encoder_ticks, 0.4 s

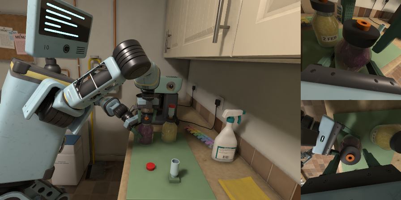R joints -14 140 32 109 -56 66 161, 462 -284 148, -1 0 -100, 86 -51 0, 70. L joints 95 -3 -91 85 45 -27 31, 461 -281 66, 25 -88 -42, -96 -27 0, 86. Torso joints 442. Base. Camera -61 -856 478, 66 70 -27, 74 -67 6
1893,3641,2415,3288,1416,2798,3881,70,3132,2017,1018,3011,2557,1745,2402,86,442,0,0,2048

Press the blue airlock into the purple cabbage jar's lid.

1915,3636,2416,3282,1430,2822,3871,70,3133,2016,1017,3011,2558,1744,2401,77,442,0,0,2048
